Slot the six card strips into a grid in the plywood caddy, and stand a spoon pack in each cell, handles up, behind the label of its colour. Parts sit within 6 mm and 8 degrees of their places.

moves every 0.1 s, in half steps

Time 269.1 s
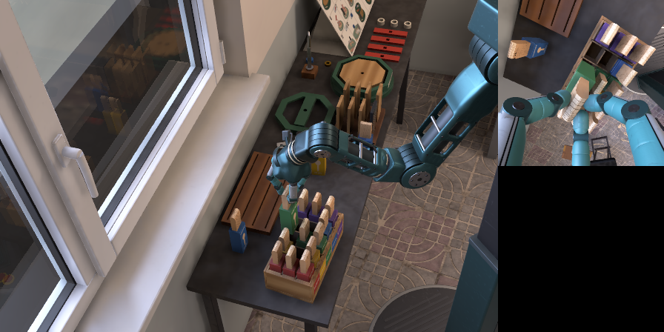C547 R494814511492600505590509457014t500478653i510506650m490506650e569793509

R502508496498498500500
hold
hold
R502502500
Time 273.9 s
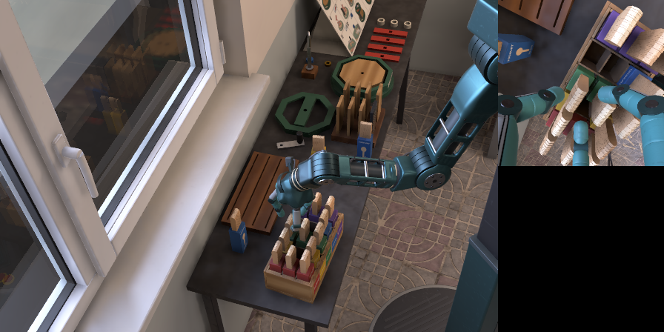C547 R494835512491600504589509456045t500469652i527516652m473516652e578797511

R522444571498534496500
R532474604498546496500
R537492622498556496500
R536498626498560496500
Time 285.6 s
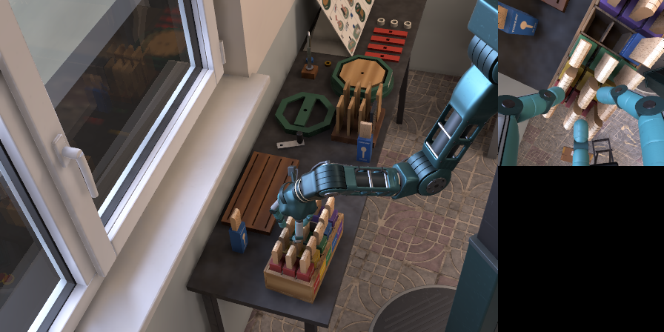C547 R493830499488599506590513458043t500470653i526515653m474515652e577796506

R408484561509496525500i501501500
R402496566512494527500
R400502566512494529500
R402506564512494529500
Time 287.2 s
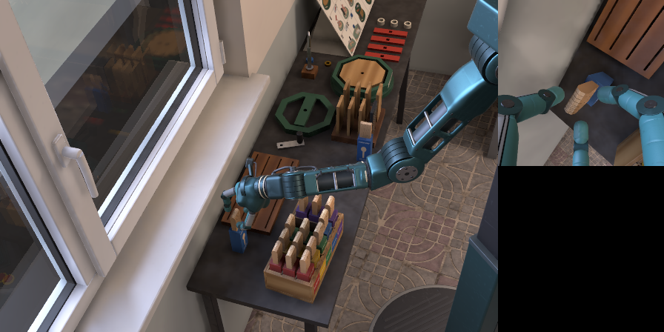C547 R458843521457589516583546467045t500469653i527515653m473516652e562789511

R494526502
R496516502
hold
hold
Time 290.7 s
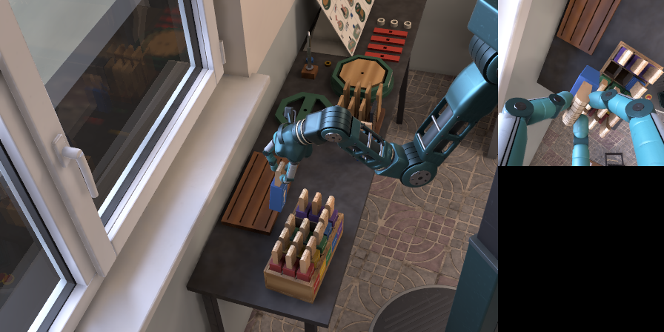C547 R493799519473596512587529461021t500481652i516509652m483510651e572794511

R595524494496502492500i488489493m510491494
R566536496498502494500i488489492m510491494
R536546498498502494500i488489492m510491494
R512548499i488489492m510490494
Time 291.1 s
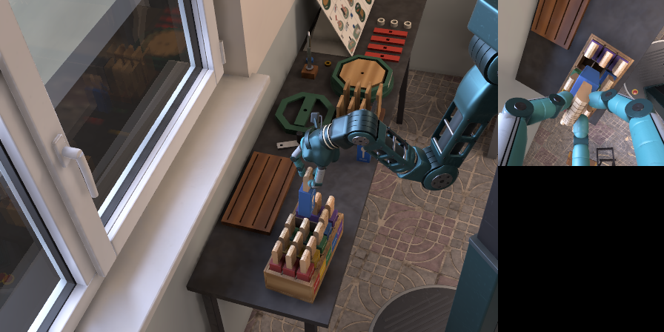C547 R508805518478597510588525459021t500481652i516509652m483510651e584799512

R502548500498502496500i488489492m510490494
R500540500i488489492m510490494
R500530502i489489492m510490494
R502518500i489489492m510490494
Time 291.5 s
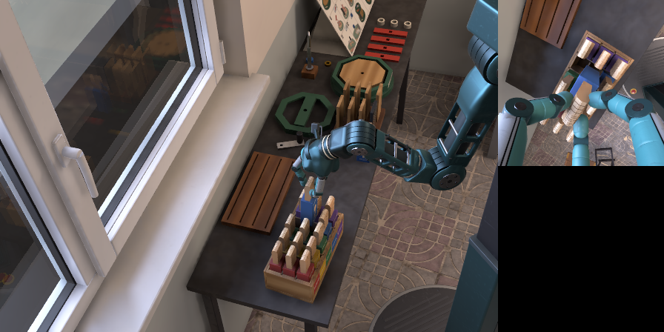C547 R508814518480597510588523459021t500481652i516509652m483510651e589800512

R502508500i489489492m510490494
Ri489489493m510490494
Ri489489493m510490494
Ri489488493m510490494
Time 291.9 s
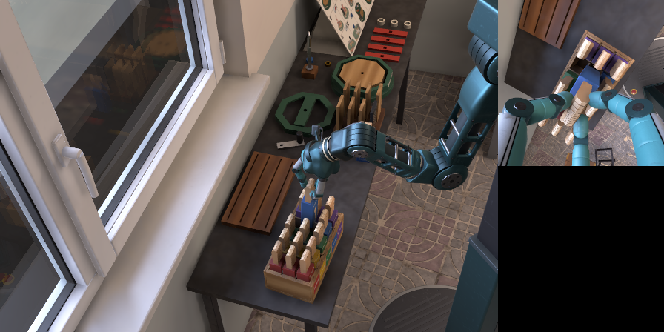C547 R508815518479597510588523459021t500481652i516509652m483510651e590800513

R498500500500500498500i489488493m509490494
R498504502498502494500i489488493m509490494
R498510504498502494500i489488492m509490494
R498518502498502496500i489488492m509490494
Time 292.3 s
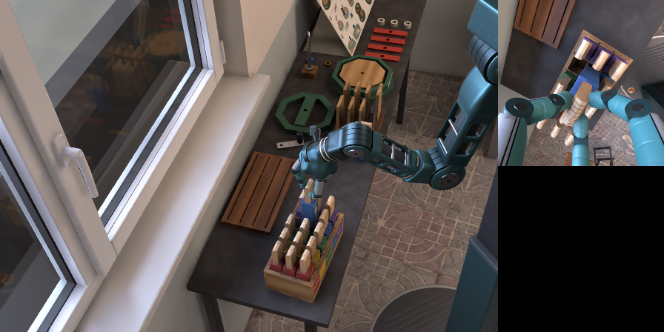C547 R508817518483598509588520458021t500481652i516509652m483510651e588800513

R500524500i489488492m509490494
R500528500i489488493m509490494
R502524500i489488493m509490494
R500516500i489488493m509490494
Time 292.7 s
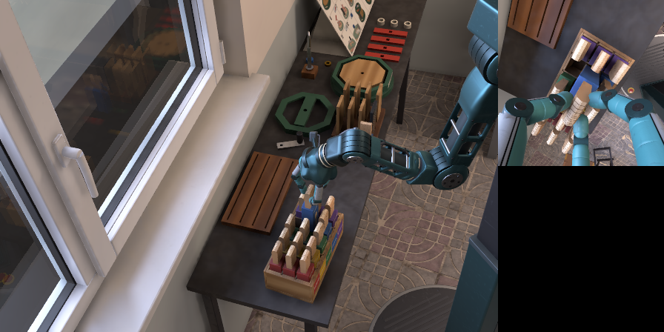C547 R508822518483598509588519457021t500481652i516509652m483510651e590800513

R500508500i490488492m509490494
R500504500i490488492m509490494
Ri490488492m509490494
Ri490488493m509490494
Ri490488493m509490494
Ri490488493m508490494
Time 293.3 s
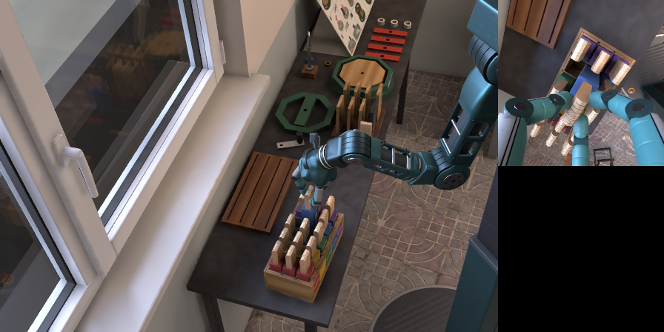C547 R508823518483598509588519457021t500481652i516509652m483510651e591800513

R502502500i490488493m508490495
R502506500i490488493m508490495
R500510500i490488493m508490495
R500510500i490488493m508490495
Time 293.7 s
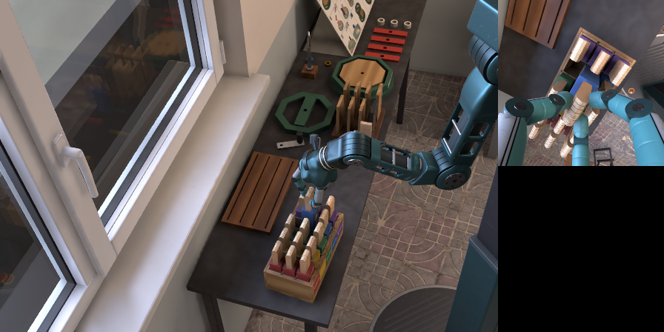C547 R508824518483598509588519457021t500481652i516509652m483510651e592800513

R500510500i490488493m508489495
R500508500i490488493m508489495
Ri490488493m508489495
Ri490488493m508489494
Ri491488493m508489494
Ri491488493m508489494
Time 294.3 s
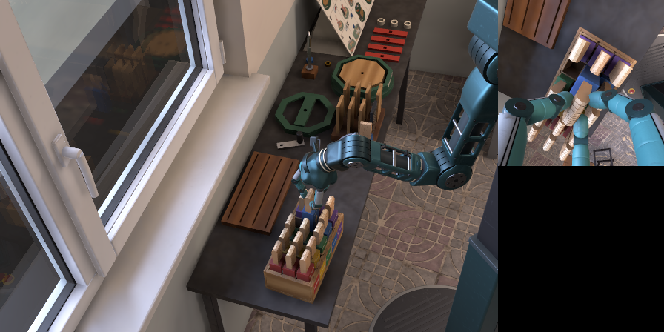C547 R508826518483598509588519457021t500481652i516509652m483510651e592801513

R500506500i491487493m508489494
R500516500i491487493m507489494
R500532500i491487493m507489494
R500546500i491487493m507489494
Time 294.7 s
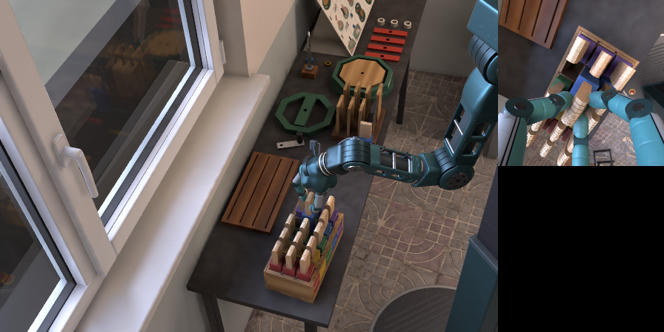C547 R508830518483598509588519457021t500481652i516509652m483510651e594801513

R502556500i491487493m507489495
R502558500500500500500i491487493m507489495
R500550500t500514494i491487493m507489495
R500534500i491487493m507489495
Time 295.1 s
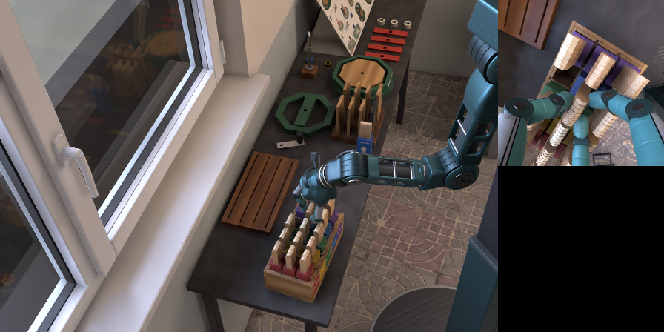C547 R508841518484598509588518457021t500481652i516509652m483510651e597801514

R500518500t500513494i491487493m507489495
Ri491487493m507489495
Ri491487493m507489495
Ri491487493m507489495
Ri492487493m507489495
Rt500507497i496494497m503494498
R500498500t500501500i499500500m501500500
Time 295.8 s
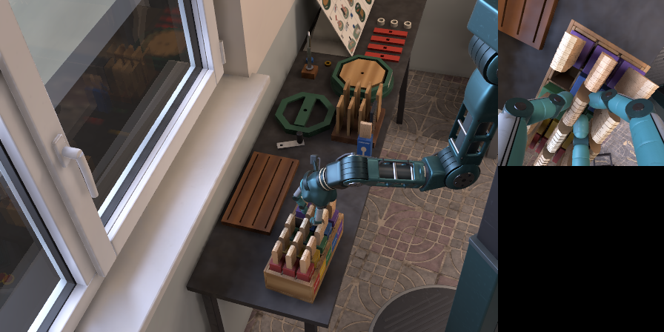C547 R508843518483598509588519457021t500481652i516509652m483510651e598801514

R500494500t500499500i501501500m499501500
R500488500t500499500i502501500m498501500
R500484500t500499499i502501500m498501500
R500480500t500498499i503502500m497502500
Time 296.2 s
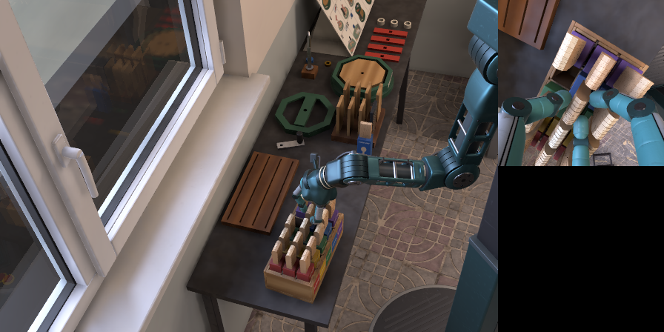C547 R508841518483598509588519457025t500478653i517510652m481511651e597801514

R500484500t500497499i504502500m497502500
Rt500497500m498501500
Ri503502500
Rt500498501m500500501
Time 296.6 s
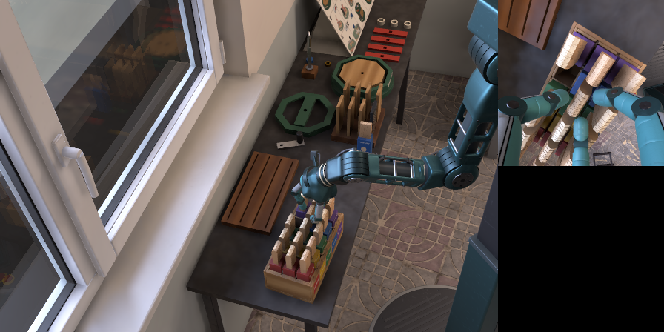C547 R508839518483598509588519457033t500475652i522513652m478512652e597801514

Rm499500501
R500490500500502498500t500494501i505503501m495503501
R500472500500504498500t500495500
R507454514500512500500
R524446541498522498500
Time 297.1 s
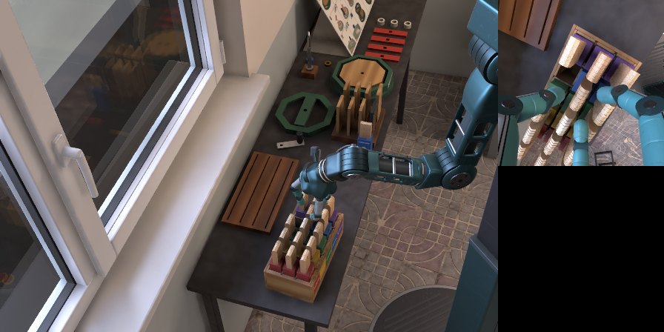C547 R508834519484598509587518454044t500470653i526515653m474515653e595801513

R540454571498534496500
R553474591496542496500
R558492604496548496500
R562500608496552496500
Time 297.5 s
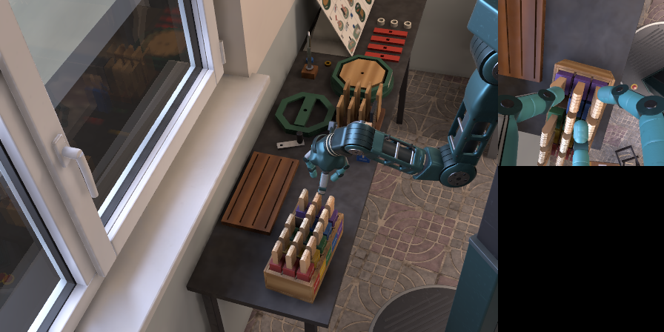C547 R518827537489599510571515431045t500469652i527515653m473515653e597801516

R562500608498556496500
R560500606498560496500
R560500608498560498500
R560502608498562498500
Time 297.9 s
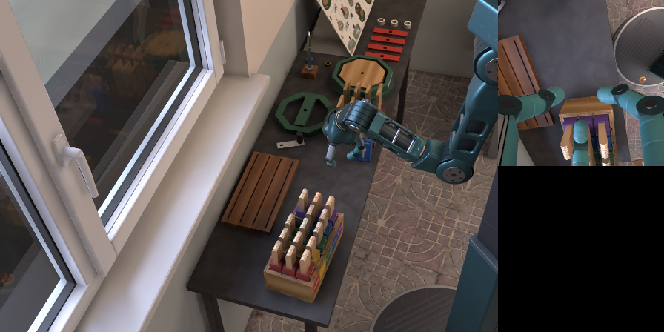C547 R531827559495599510537511408045t500469652i527515653m473515653e597801519

R562502608498560498500
R560500608498560498500
R559500610500556498500
R559502610500552498500
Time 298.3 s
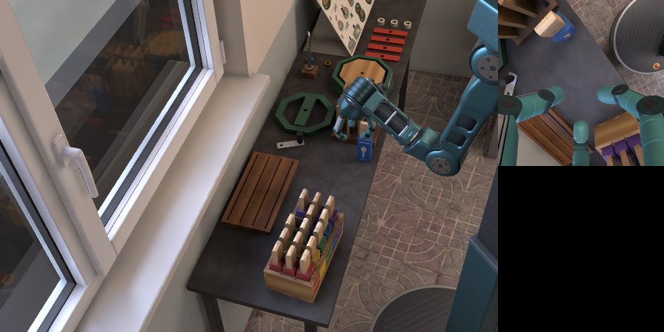C547 R544827581500600509496509400045t500469652i527515653m473515653e593800525

R558510602500546498500
R551522587502538498500
R536536560502526500500
R516544529502516500500
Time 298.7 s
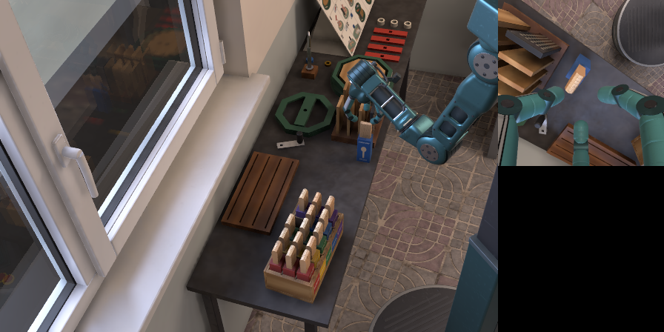C547 R554832599503600508469508405045t500469652i527515653m473515653e590798533

R504540508
R500520500502502498500
R500506498
hold
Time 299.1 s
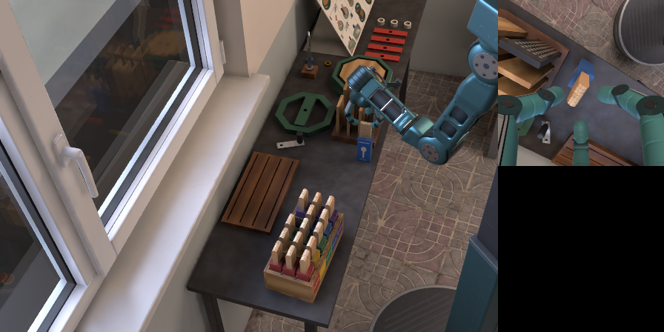C547 R555837600504600509466509406045t500469652i527515653m473515653e591799532

hold
R500510502t500505500i495497500m505497500
R500522502500502502500
R500530502t500505500i495497500m505497500
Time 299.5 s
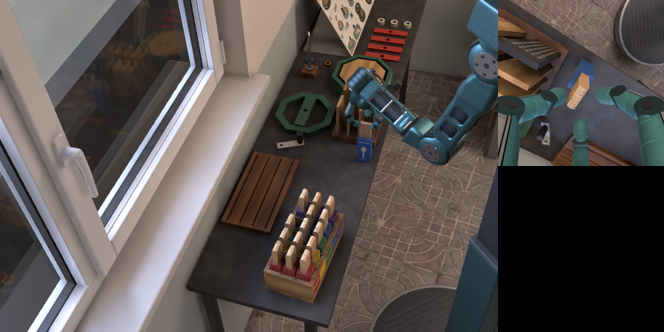C547 R555839600503600509466509407037t500473652i523514653m477513653e591799532

R500532502t500505500i495497500m505497500
R500526500t500505500i495497500m505497500
R500516500t500505500i495497500m505497500
R500508500t500505500i494497500m505497500
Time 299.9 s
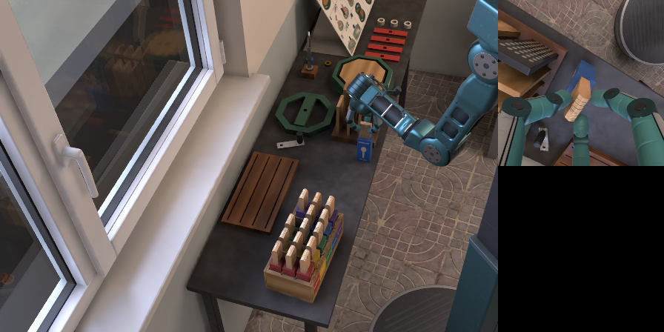C547 R555844600503600509465509407025t500479653i518510653m482510653e592799531

Rt500501500i494497500m503499500
Rt500503499i496497498m504498498
Rt500509496i491495494m510494494
Rt500514493i486492491m515491491
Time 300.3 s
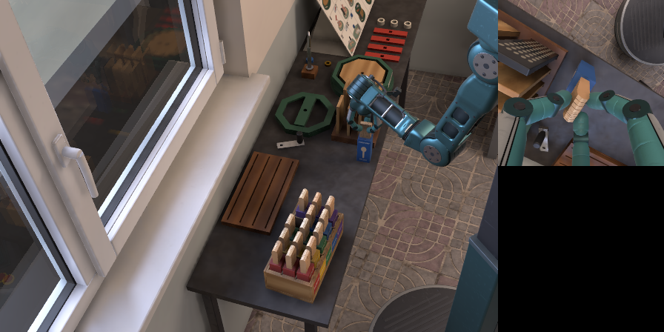C547 R555845600503600509465509407017t500479653i513507652m487508651e592799531

Rt500515493i487492492
Rt500514494i487492492m513493493
Ri488493493
Rm511493493
hold
R500494500
R498474500
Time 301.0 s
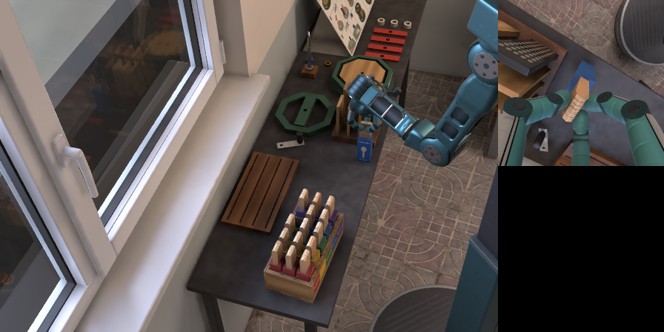C547 R555844600503600509465509407014t500479653i511506650m489506650e592799531

R492448498t500515493i490494494m509494494
R479420491498496504500
R467398482495488510500
R459386478491478517500i489494493m511494494
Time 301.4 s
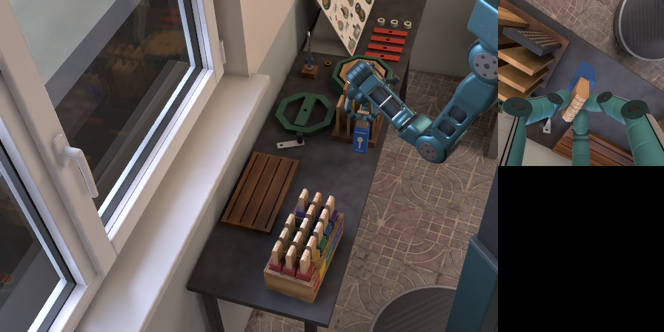C547 R551829598499600508468507405014t500479653i510506650m489506650e589798534

R455384475488468525500
R452386467492458530500
R449394455500454528500
R440414434511452523500
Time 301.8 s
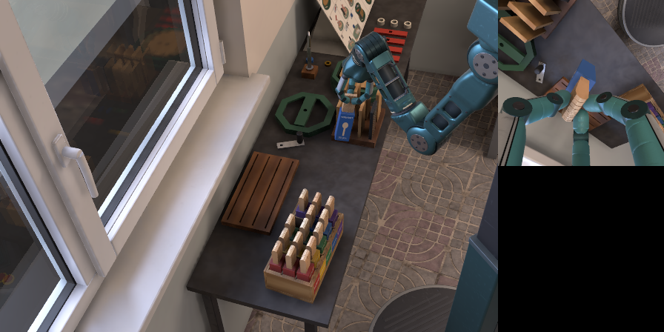C547 R540806591479598501495500400013t500478653i510506650m490506650e584795539

R435436414519450517500
R432464396523446509500
R433484388528444500500
R435494384529442490500
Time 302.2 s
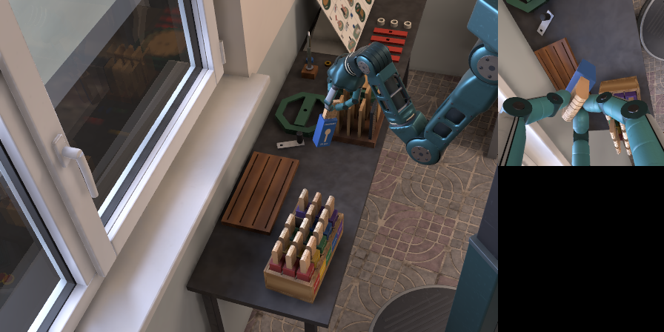C547 R526797571472596508532517407013t500478653i510506650m490506650e583797530

R435496386525440483500
R435496388517438479500
R433498390511438477500
R433498388501440476500
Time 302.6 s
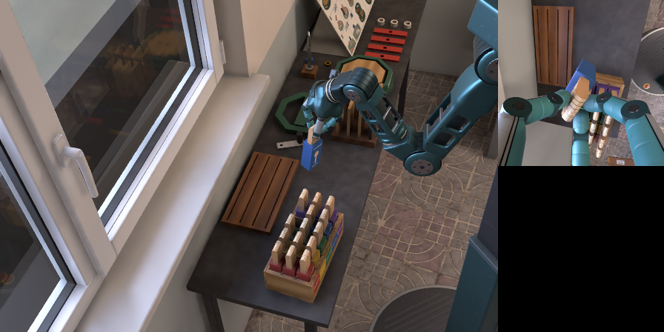C547 R513796547482598512571522433013t500478653i510506650m490506650e576796521

R435500388495444478500
R438516394493460484500
R447536409492476492500
R467560442494490496500
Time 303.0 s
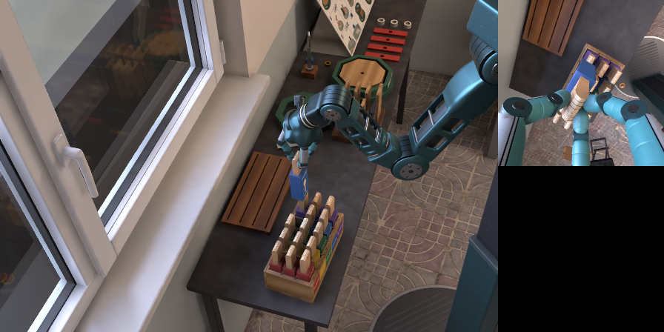C547 R501800525492600505590510457013t500478653i510506650m490506650e567792515

R487572477
R500568498
R502552504
R500528504
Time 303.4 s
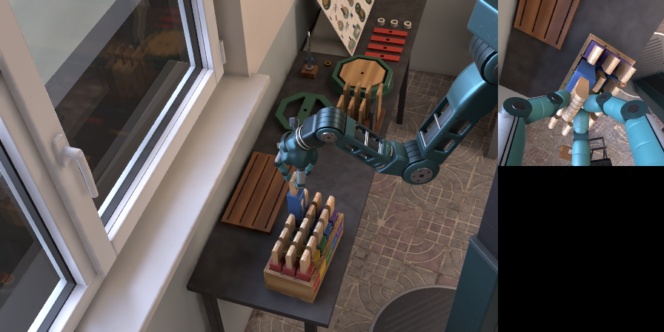C547 R499813522493600504590508458013t500478653i510506650m490506650e573795514

hold
R500500500500500502500
hold
hold
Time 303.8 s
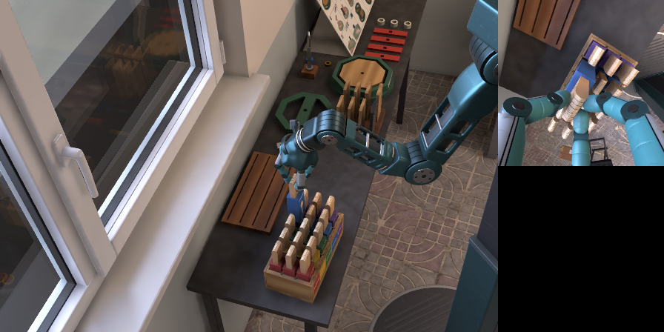C547 R499814522492600504590509458013t500478653i510506650m490506650e574795514

hold
hold
R502502498498500502500
R504506496498498502500
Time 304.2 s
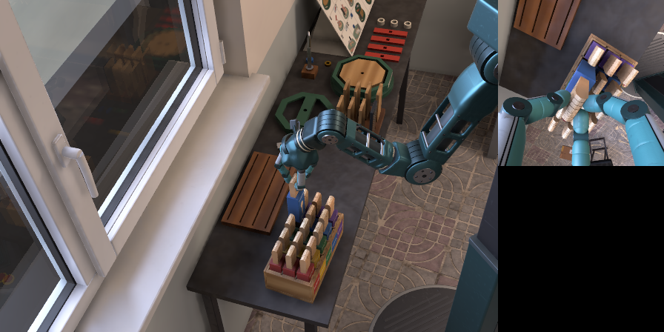C547 R499814522491600503590509458013t500478653i510506650m490506650e575795514

R504514498498498502500
R502522500
R502526500
R500526500
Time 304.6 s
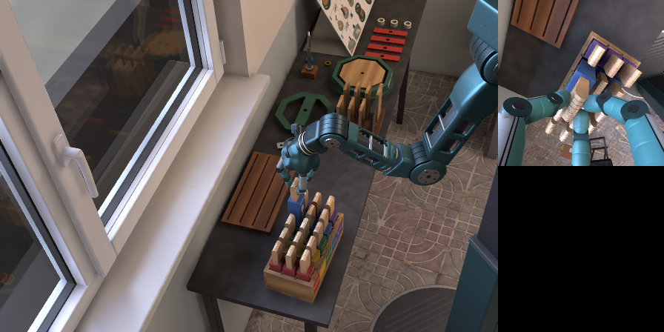C547 R500818522490600502590510458013t500478653i510506650m490506650e578797514

R500522500
R500514500
R500506500
hold
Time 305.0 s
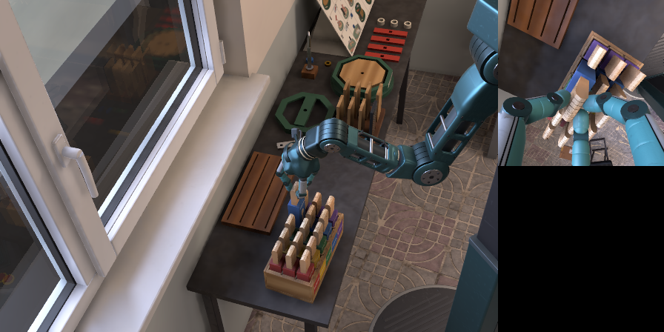C547 R499821522490600502590510458013t500478653i510506650m490506650e579797514

hold
R500502500
R500504500
R500508500
R500510500
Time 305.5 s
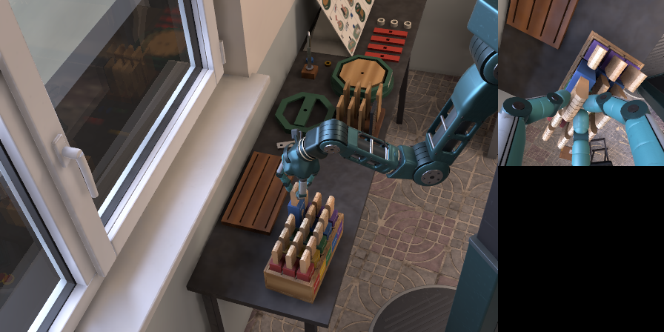C547 R499822522490600502590510458013t500478653i510506650m490506650e579797514

R500510500
R500510500
hold
hold
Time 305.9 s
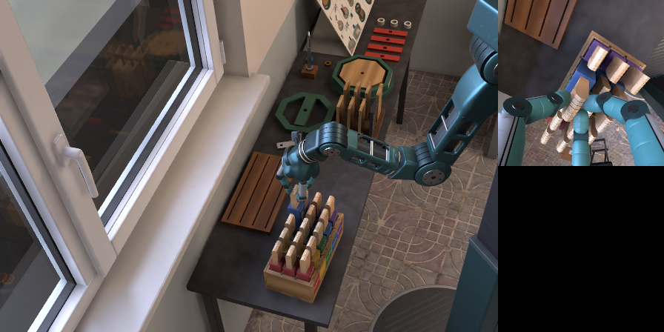C547 R499824522490600502590510458013t500478653i510506650m490506650e580798514

hold
R502512500
R502526500
R502542500
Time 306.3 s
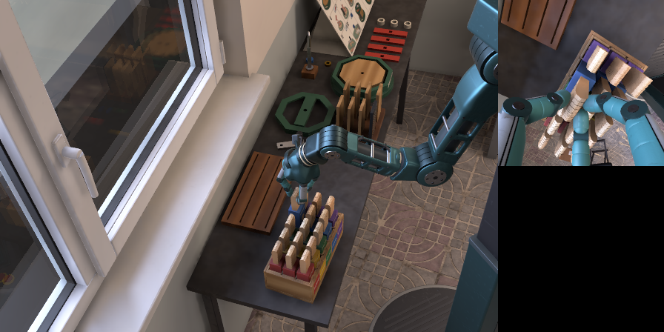C547 R499828522490600502590510458013t500478653i510506650m490506650e581798514

R500550500
R500558500
R502556500
R502542500
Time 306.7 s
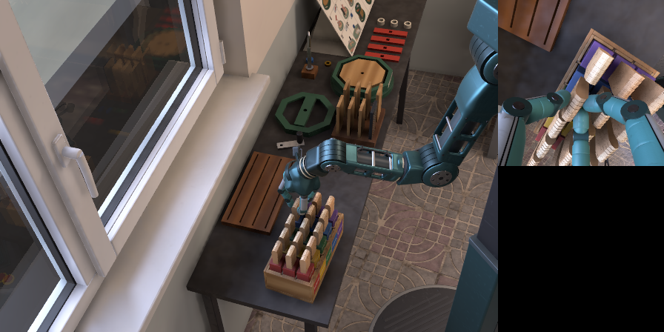C547 R500839522491600502590509458013t500478653i510506650m490506650e585799515

R500524500
R500512500
hold
hold
Rt500512495i493496495m507496495
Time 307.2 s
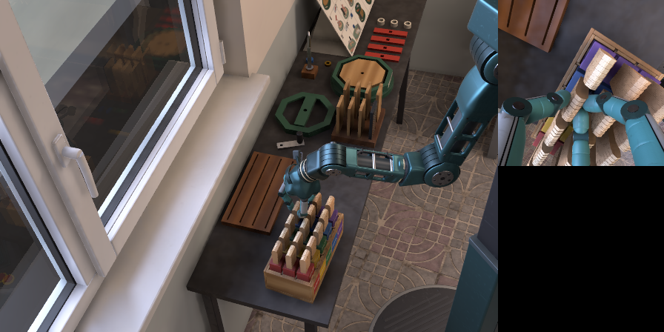C547 R500842522490599502590510458013t500478653i510506650m490506650e586799515

Rt500504499i497498499m503499499
R500498500t500499500i501500500m499500500
Rt500499500i501501500m499501500
Rt500499500i502501500m498501500
R500500500t500499499i502501500m498501500
Rt500495499i508504501m492504501
Rt500490499i513508502m486508502
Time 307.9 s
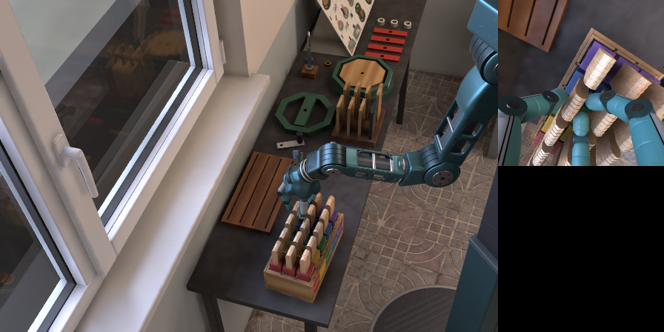C547 R500841522490599502590510458025t500472653i515509650m485509651e586799515

Rt500493500i512507502
Rt500499500i509505502m491505502
R500498500i506503501m494503501
R502488500i505503501m495503501
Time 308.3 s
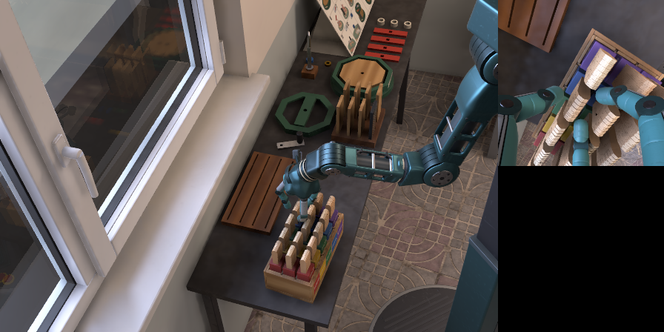C547 R499841522490600502590510458043t500469653i525515652m474515652e586799515

R506474498
R522456497i503502501
R544442497i501500500m501500500
R578440495i499499500
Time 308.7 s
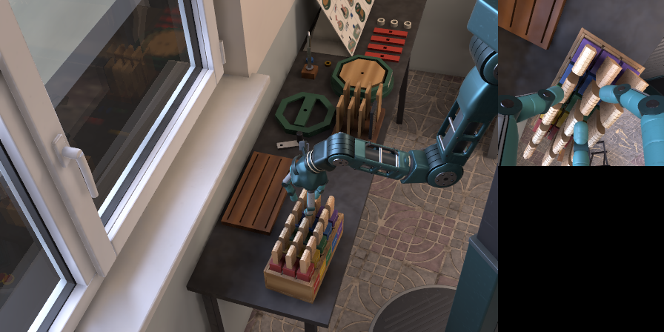C547 R506831521490599502590510458047t500469653i528516653m472516653e588800514

R607444494
R617450493
R609456493
R589466493
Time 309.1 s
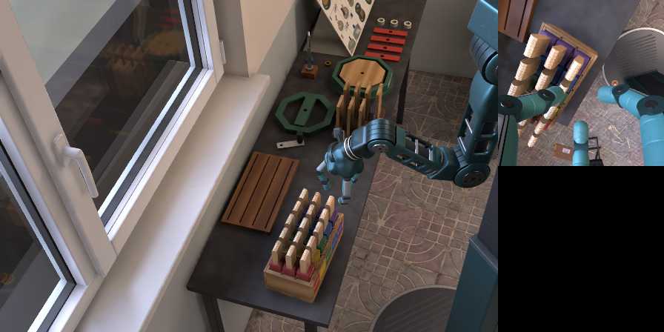C547 R528821520489599502590511458046t500469653i527516653m473516653e604802515

R562476496
R532488498
hold
hold
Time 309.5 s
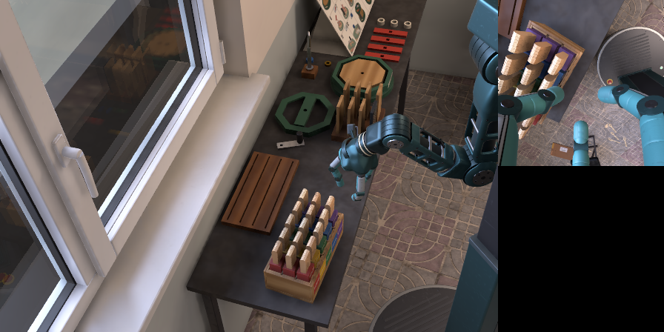C547 R535819520490599502590510458046t500469653i527516653m473516653e610802515

hold
hold
hold
hold
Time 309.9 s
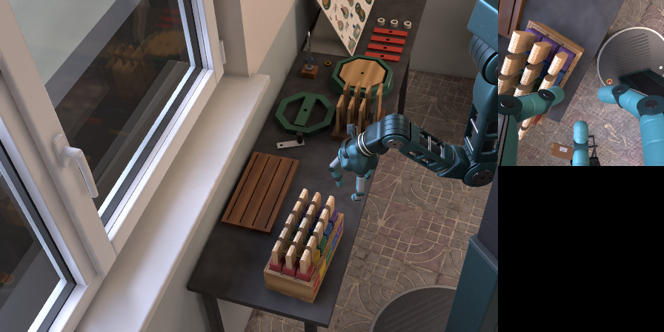C547 R535819520490599502590510458046t500469653i527516653m473516653e610802515

hold
hold
hold
hold
